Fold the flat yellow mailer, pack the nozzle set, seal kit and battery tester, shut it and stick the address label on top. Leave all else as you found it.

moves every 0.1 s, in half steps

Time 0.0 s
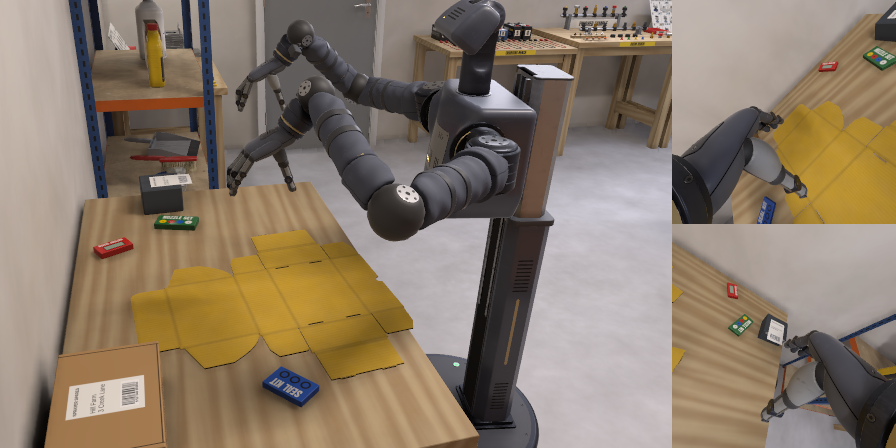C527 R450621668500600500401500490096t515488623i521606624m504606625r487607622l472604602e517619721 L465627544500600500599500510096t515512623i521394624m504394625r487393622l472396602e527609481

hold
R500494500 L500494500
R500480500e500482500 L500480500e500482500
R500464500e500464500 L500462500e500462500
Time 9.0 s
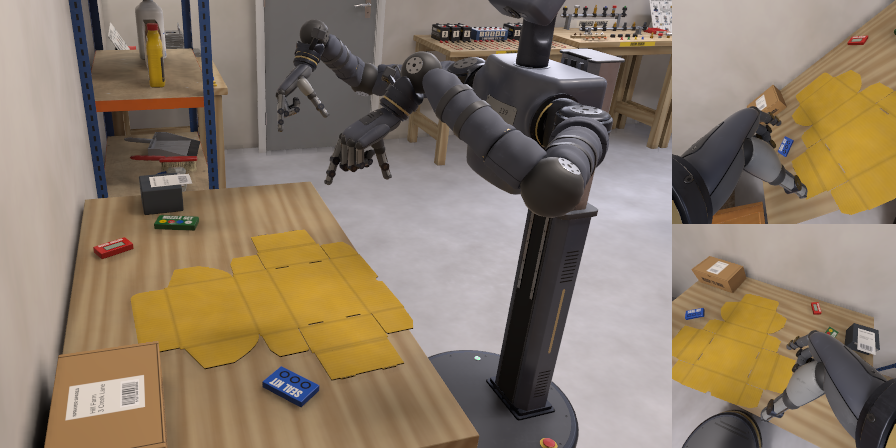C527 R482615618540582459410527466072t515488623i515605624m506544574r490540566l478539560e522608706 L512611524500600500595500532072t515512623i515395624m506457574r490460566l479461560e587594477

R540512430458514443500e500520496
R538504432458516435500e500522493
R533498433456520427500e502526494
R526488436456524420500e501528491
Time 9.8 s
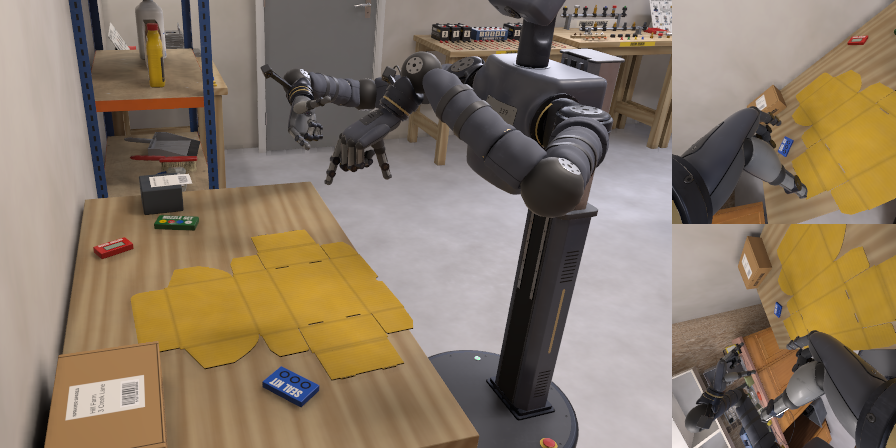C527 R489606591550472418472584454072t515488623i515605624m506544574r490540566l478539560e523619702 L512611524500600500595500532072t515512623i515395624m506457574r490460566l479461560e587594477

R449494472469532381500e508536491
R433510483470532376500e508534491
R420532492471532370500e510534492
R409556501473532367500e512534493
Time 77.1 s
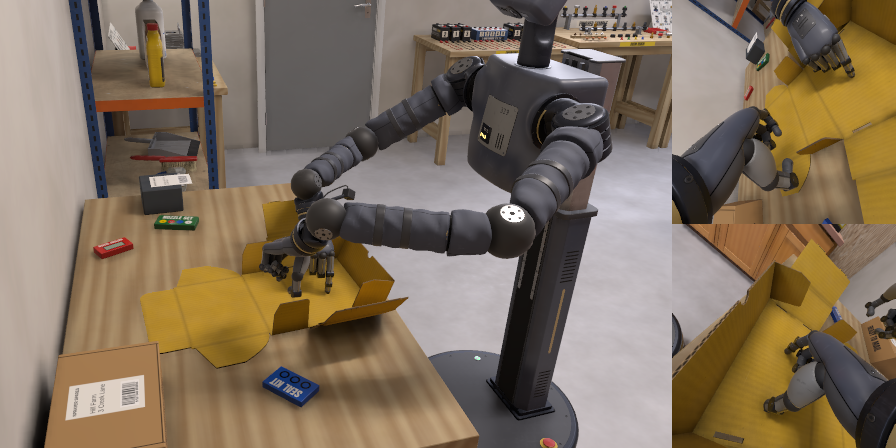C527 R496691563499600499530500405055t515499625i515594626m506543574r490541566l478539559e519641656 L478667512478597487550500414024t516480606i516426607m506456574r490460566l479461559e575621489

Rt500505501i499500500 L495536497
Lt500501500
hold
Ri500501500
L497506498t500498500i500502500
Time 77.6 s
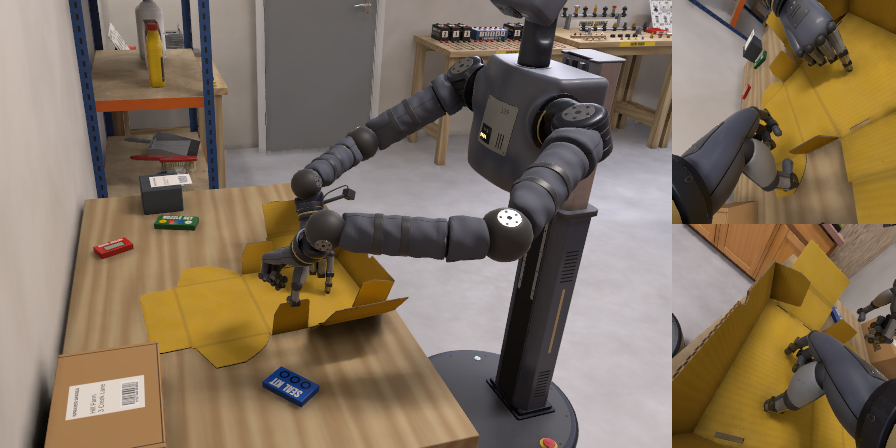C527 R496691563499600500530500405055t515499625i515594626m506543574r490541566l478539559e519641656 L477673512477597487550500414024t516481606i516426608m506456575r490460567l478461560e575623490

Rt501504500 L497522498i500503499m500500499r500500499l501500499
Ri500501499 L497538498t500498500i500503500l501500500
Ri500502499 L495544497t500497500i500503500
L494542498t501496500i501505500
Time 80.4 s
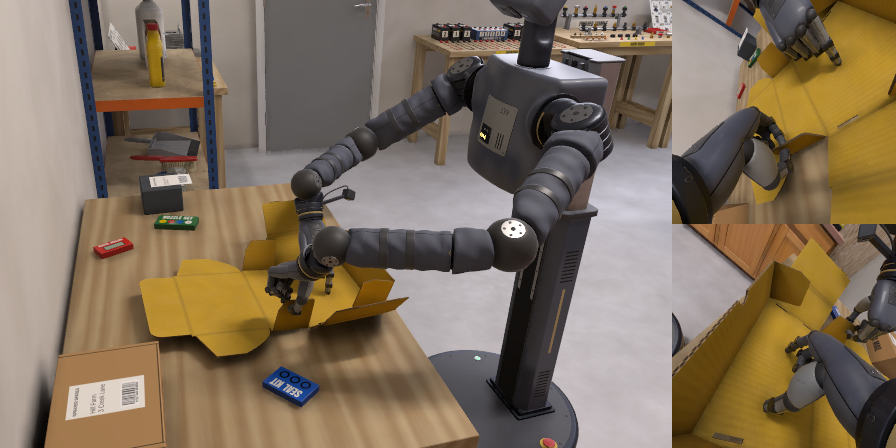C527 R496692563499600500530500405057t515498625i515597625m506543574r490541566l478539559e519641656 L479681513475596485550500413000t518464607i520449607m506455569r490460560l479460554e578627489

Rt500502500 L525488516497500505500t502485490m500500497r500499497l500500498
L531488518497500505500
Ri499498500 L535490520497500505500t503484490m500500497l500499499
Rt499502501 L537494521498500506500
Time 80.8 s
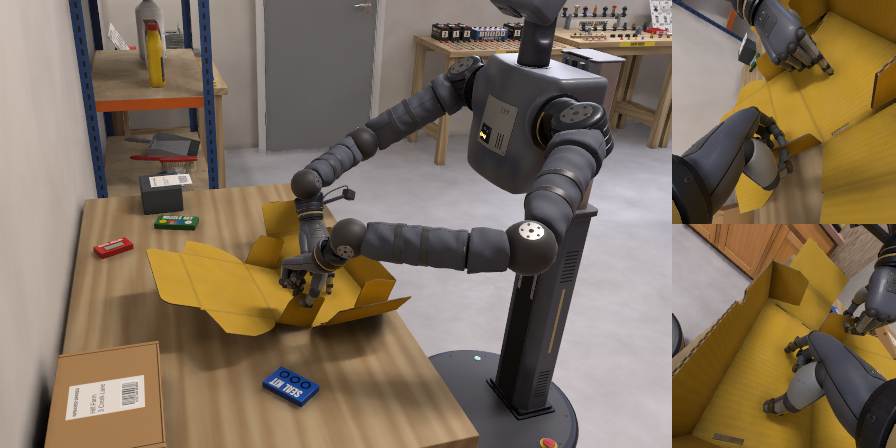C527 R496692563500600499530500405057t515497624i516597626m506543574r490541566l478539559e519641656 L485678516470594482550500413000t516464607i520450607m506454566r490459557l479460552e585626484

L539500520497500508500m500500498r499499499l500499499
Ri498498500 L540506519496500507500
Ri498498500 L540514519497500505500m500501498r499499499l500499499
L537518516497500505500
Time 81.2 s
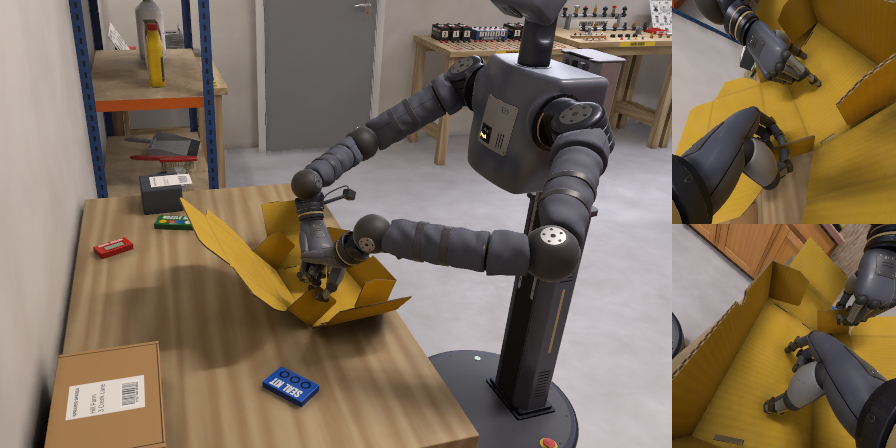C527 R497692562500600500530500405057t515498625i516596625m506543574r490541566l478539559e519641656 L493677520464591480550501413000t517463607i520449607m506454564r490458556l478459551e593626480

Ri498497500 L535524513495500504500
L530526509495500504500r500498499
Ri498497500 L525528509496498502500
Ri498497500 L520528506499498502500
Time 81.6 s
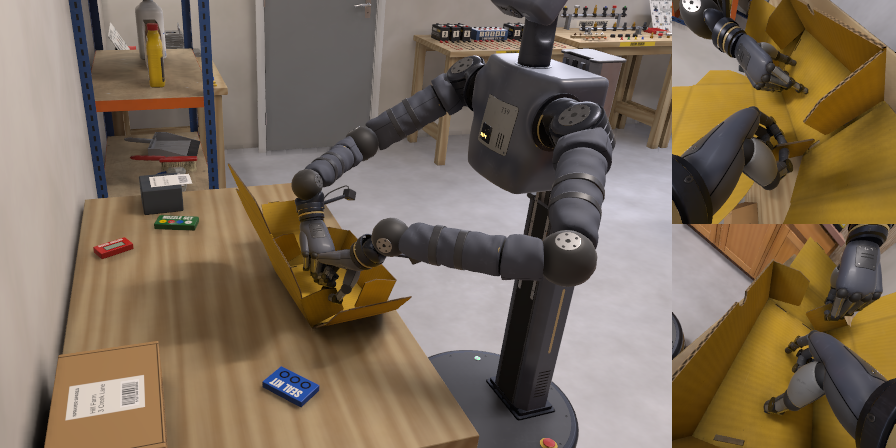C527 R497692563499600500530500405057t514497625i515596625m506543574r490541566l478539559e519641656 L500680522460589477550500413000t517463606i520449607m506454563r490457556l478458551e599627478

Rt501503500 L516526505499500502500
L509522501
L503518499498500499500
Rt502503500i498496501 L499514497
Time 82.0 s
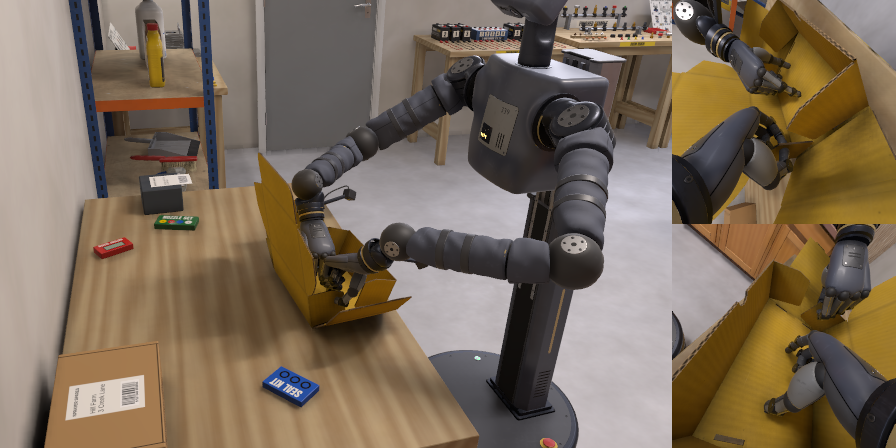C527 R497692563499600500530500405058t514497624i515597625m506543574r490541566l478539559e519641656 L502682523458588477550501413000t517463606i520449607m506454563r490457555l478458551e602628478

hold
hold
Ri498495501
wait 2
Rt503503501
hold
Ri499495500
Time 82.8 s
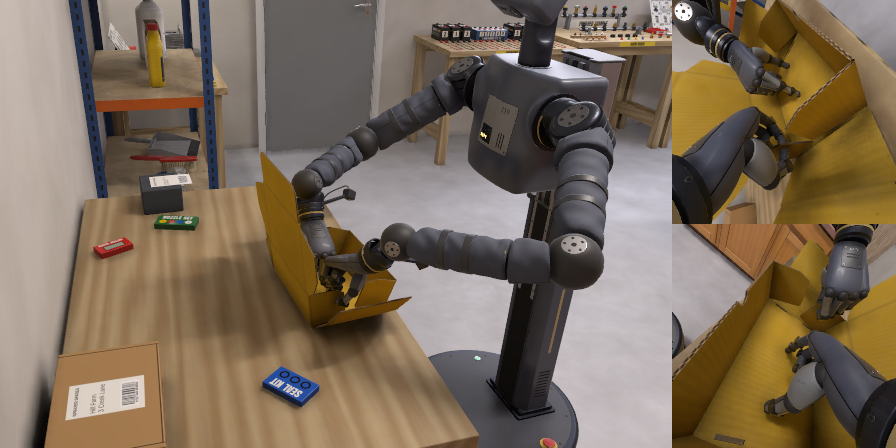C527 R497692563499600499531500405058t514497624i515597625m506543574r490541566l478539559e519641656 L502683523458588477550501413000t517463606i520449607m506454563r490457555l478458551e602628478

hold
R493530507t503500501i498498501
R495522508i498499501
R495508508
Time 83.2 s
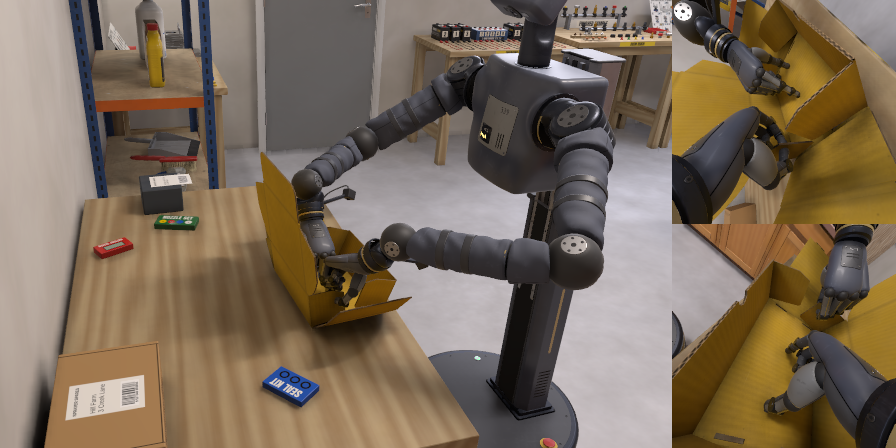C527 R497691563499600500530500405057t514499625i514597626m506543574r490541566l478539559e519641656 L502683523458588477550501413000t517463606i520449607m506454563r490457555l478458551e602628478

R496488507
R495456504t503500500i500498500
R494422501t500499500i501500500e480466513
R497402501t499501500i502500500e474456512
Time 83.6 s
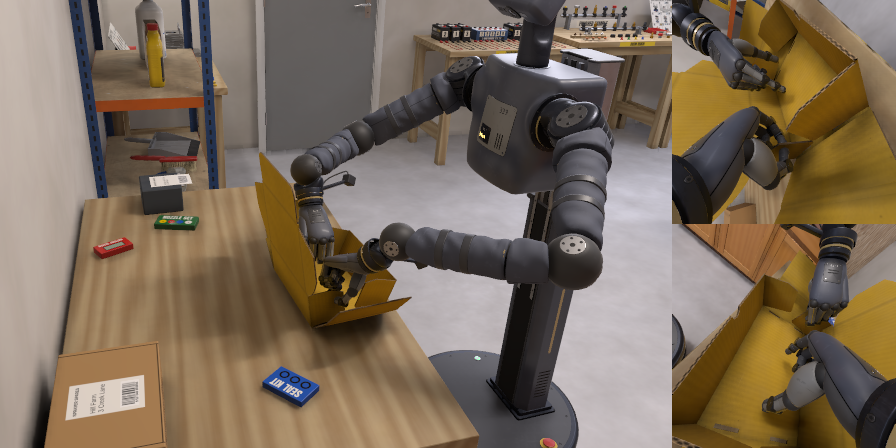C527 R496680564500600500529500404057t517497625i514596626m506543574r490541566l478539559e516638658 L502683523458588477550501413000t517463606i520449606m506454563r490457555l478458551e602628478

R499392502t498507501i502495501m500500498r500500499l501500499
R498404511493504496500t498506501i501495501
R496432528484510492500t499502500i500499500m500500499
R495468549475516487500t500492499i500507499m500500501r500500501l500500501
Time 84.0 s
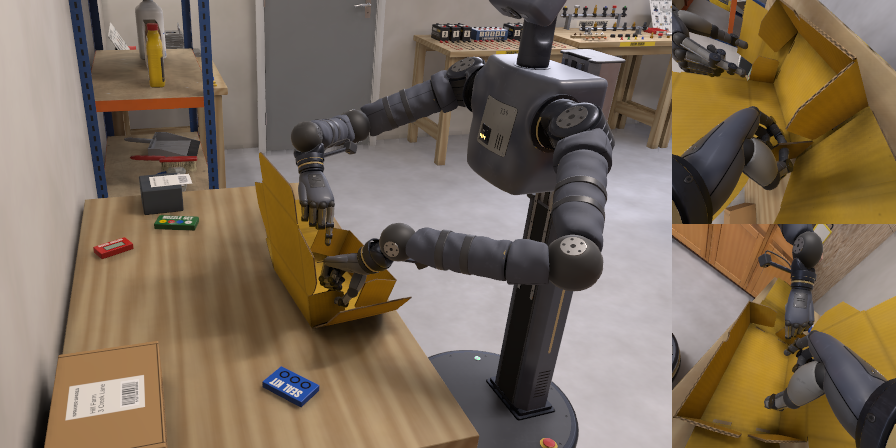C527 R496662568503600492525492403051t515502626i515592627m507543573r490541565l479539558e513631664 L502683523458588477550501413000t517463606i520449606m506454563r490457555l478458551e602628478

R496496562470520483500t500490499i500509499
R496514566467522481500t500489498i500509498
R496520566466522483500
R497522564466522483500t500495498i500505498
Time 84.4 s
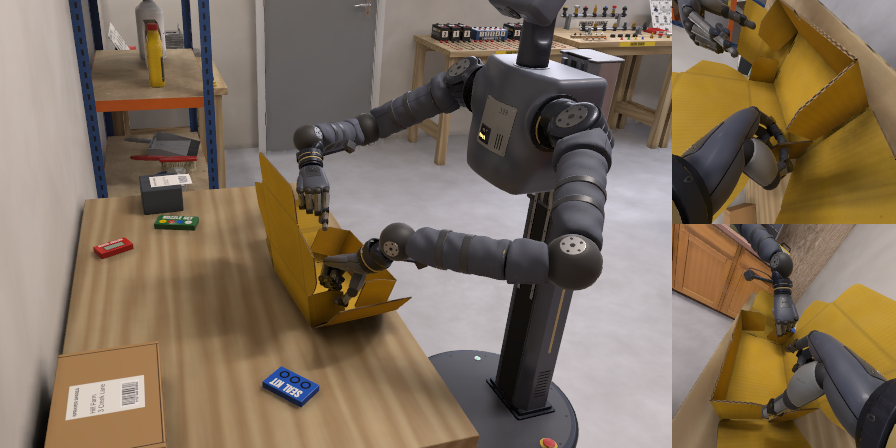C527 R496664581512594467507466406066t515491624i515600626m506543574r490541566l479539560e523639684 L502683523458588477550501413000t517463606i520449606m506454563r490457555l478458551e602628478

R497522560467520484500
R497518546475516487500
Rt500499500
R498504503
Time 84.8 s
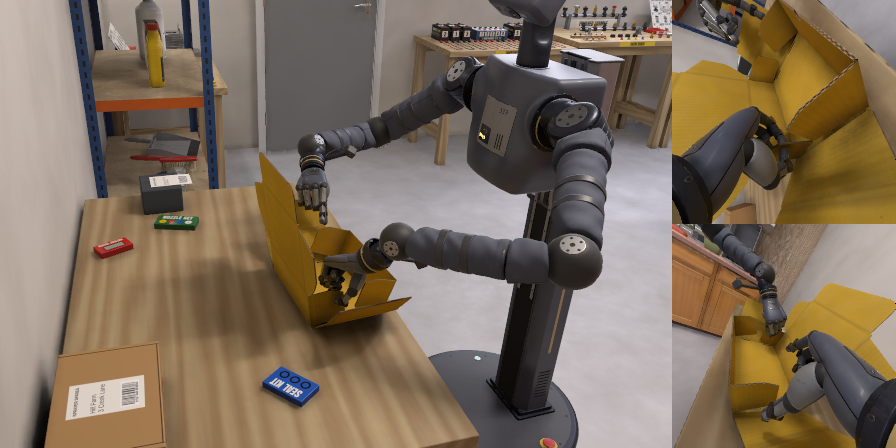C527 R496666588515587453495453412069t515488623i515601625m506543574r490541566l479539560e533645695 L502683524458588477550501413000t517463606i520449606m506454563r490457555l478458551e602628478

Lt504485491i502511494
hold
hold
hold
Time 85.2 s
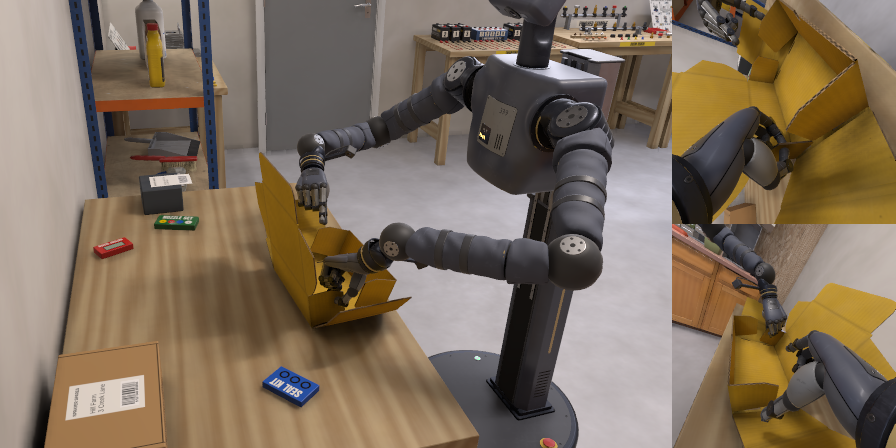C527 R495666588515587453496453412069t515488623i515601625m506543574r490541566l479539560e533645695 L502683524458588477550501413000t517463606i519449607m506454563r490457555l478458551e602628478

R501500498
R504500498
hold
hold
R498500499
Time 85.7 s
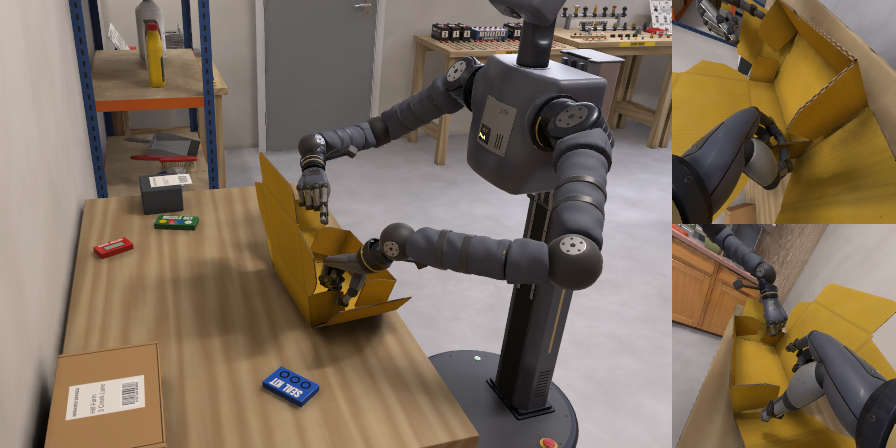C527 R496666588515587453496453412069t515488623i515601625m506543574r490541566l479539560e533645695 L502683523458588477550501413000t517463606i519449607m506454563r490457555l478458551e602628478

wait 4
Rt507504502i501506498m500500502
Rt535524501i503516494m499501517r500499508l500500501
Rt557555489i507531483m497533547r498511538l499501519
Rt553581468i509537475m497586542r492556553l492525542
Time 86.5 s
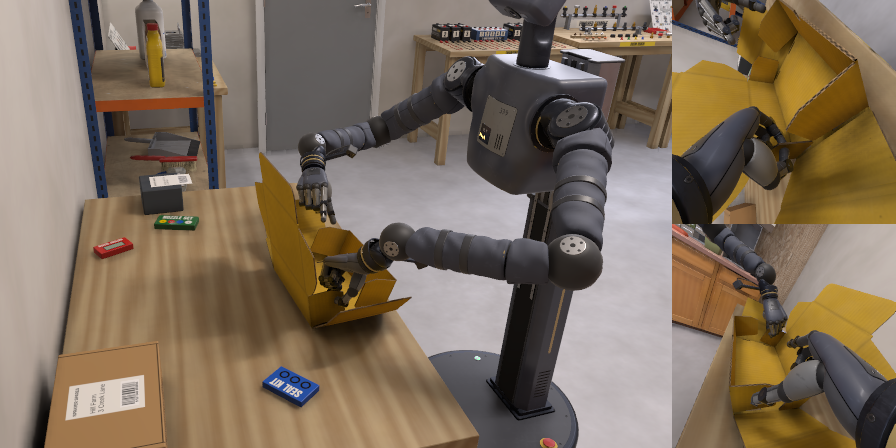C527 R496666588515587453496453412057t548508624i518615620m505545594r490539578l479538563e533644695 L502683523458588477550501413000t517463606i519449607m506454563r490457555l478458551e602628478

Rt516590453i509528477m499605511r492599527l481568535
Rt488567461m501581482r495590499l482581507
Rt479537478i503505494r499551481l485559485
Rt489512492i501503496m500510491l496524484
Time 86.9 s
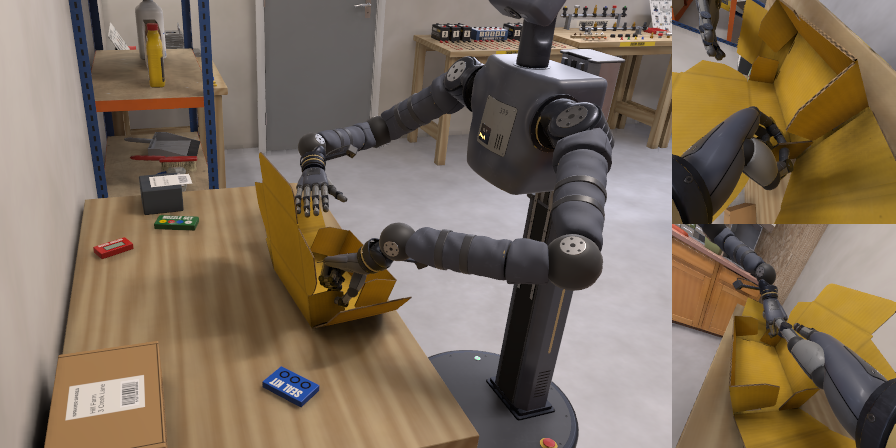C527 R496666588515587453496453412032t564598577i526640601m504651605r483637605l460615592e533644695 L502683523458588477550501413000t517463606i519449607m506454563r490457555l478458551e602628478

Rt491505498r500508492l500507493
R503514502m500501499l501503498 L500512496
R511536509500498500500l501502498e515506510 L502514497
R519558515e525512513 L502516497
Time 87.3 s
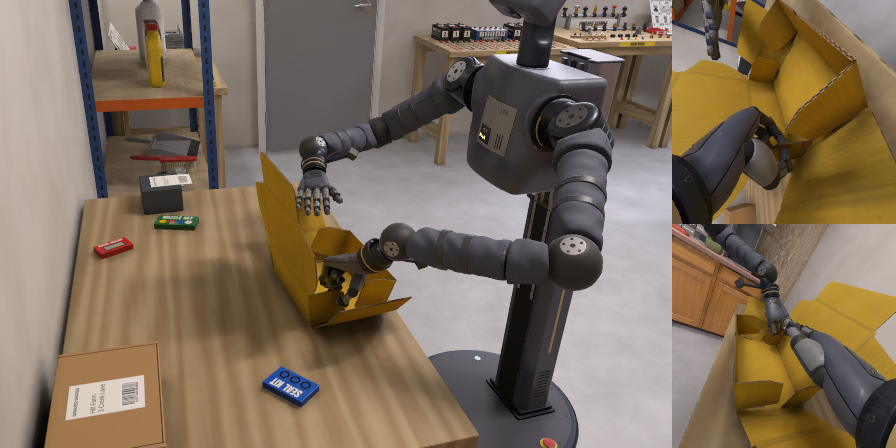C527 R497669589515587453496453412028t556603575i526640601m504653603r483645598l460623585e534645696 L502683524458588477550501413000t517463606i519449607m506454563r490457555l478458551e602628478

R523572519500498500500e532520513 L504516498
R519572515m500500499e529524507 L505518496
R507562507500498500500e518522495 L505518496
R492550497m500500499e505518484
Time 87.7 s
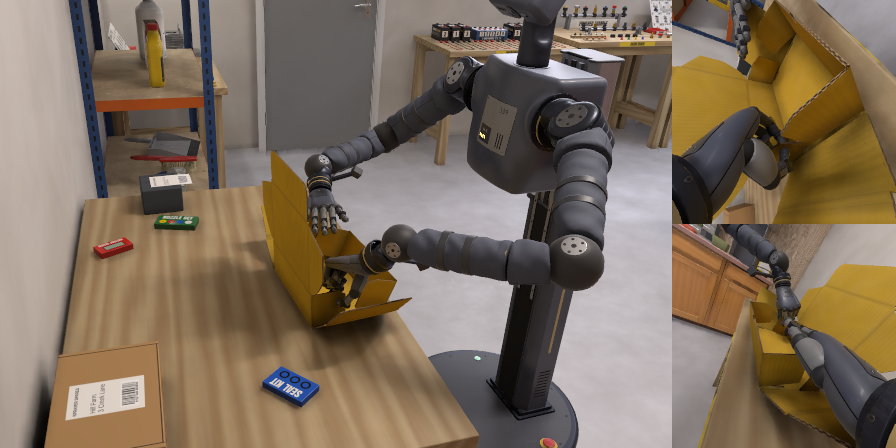C527 R501682592515587453497453412028t555603575i526640601m504652604r483645597l460623585e540649697 L503684524458588477550501413000t518463606i519449607m506454563r490457555l478458551e603629478

R482540491m500499500
R475530484m500499500
R472520480m500504495
R472516477
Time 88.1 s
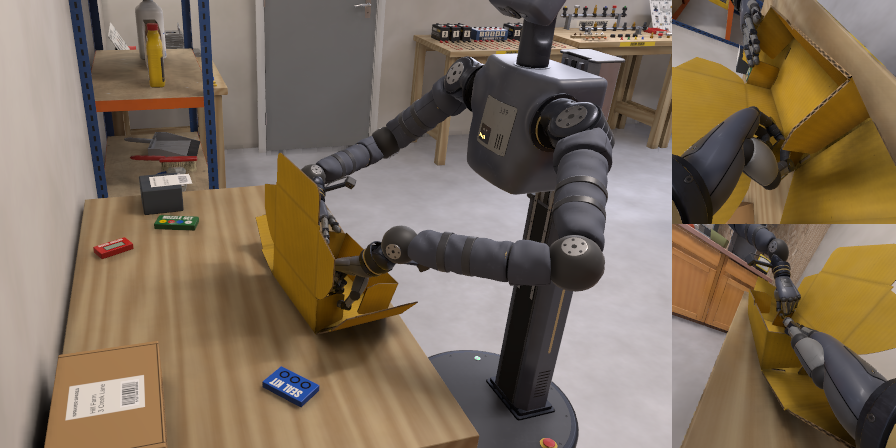C527 R497689591515587453497453412026t555603575i526640601m504648608r483645597l460623585e539652692 L503684523458588476550500413000t519463606i519449608m506454563r490457555l478458551e603629478

R470518476i500503496m500506492
R473520476i500503496 L501510503
R477520476t499501499i500503496m500499500 Lt502485491
R488520481i501503496m500499500 L501508503t500493496i501506496
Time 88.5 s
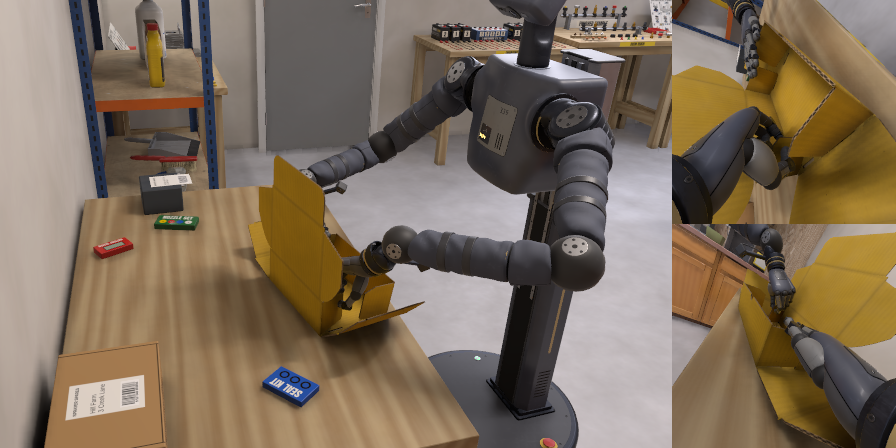C527 R490691587515587452497452412027t555604574i526642599m504651606r483645597l460623585e536653686 L503684523458588476550500414000t520464606i519448608m506454563r490457555l478458551e603629478

R496520488i501503495m500499500 L501506503t499500500i500501500
R500518493t499500502i501502496m500505494 L498504503t499502500i500499500
Ri501502496m500506493 L497502501t499501500
Rt501498503i502501496m500506492 L498500499i500499499
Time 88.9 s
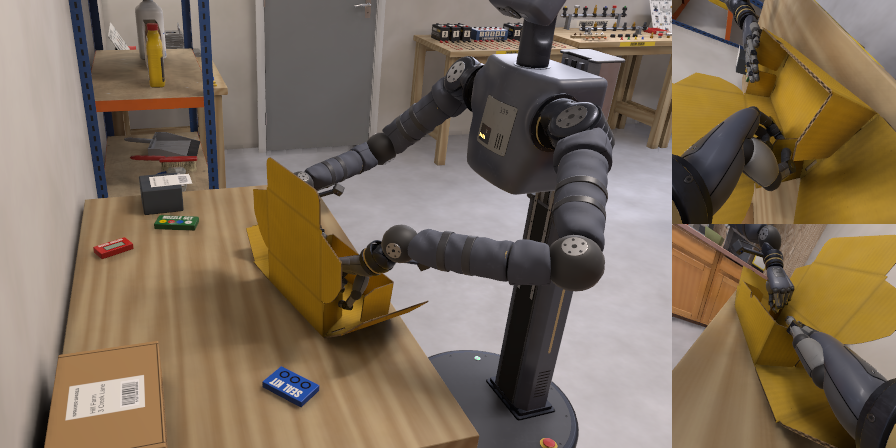C527 R489692586515586452496452412025t554606572i526643597m504649607r483645597l460623585e535654684 L503684524459588476550500413000t520466606i519447609m506454563r490457555l478458551e603629478

Rt502497503 L500498500
Rt503497504i501501496m500499500 L507484504t499508500i498487499m500501503r500502502l500501502
Ri499500500 L518464509t498512500i498484499m500501504r500501504l500501503
R505514496503498499500t501497504m500503496r499499501l500500501 L532444502506502499500t498510500i499489499m500501508r500501503e525464480
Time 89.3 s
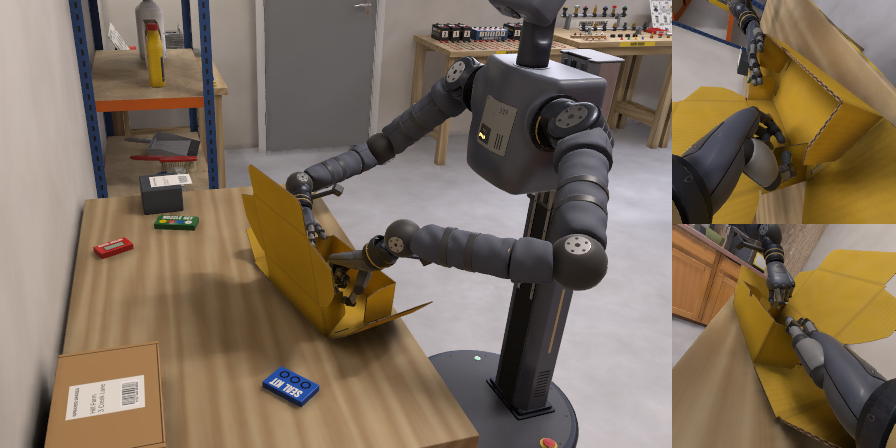C527 R489692585516586452497452412026t555605573i527645593m504648609r483646596l460623585e535654684 L505680525459588476550500413011t519472607i518437608m506455565r490458557l478459552e604627476

R506514499t502497504i500500502 L541432484515504495500t498507501i499495500m500501508r500501506l501502505
Ri500498503 L545434455525506490500t498506500i499494500l500501503e558462475
Rt502497505i500499502l500500499 L544446431533508485500t499502500i499497501m500500504r500500504l500500503e561476482
Rt502496505l500501498 L541456417538510484500t499504499i499493500r500500502l500500502
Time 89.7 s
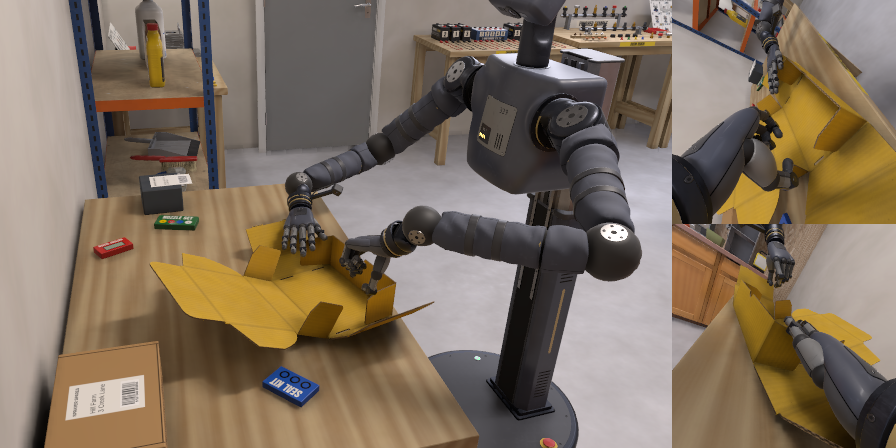C527 R489692586517586452497452412027t555605573i527643597m504650607r482645597l460623586e535653683 L515667517464593492547511412023t516480607i517429608m506456573r490459563l478460556e615619472

Rt502496505 L537458412540510485500t500501500i500498500m500500501r500500502
Rt500497505l500502498 L538458410542510486500t499505501i499493500
Rt503496504 L538460410540510485500t500502501i500498500r500500502l501500501
L539470409535508486500t499506504i499493504r500501501l501500501
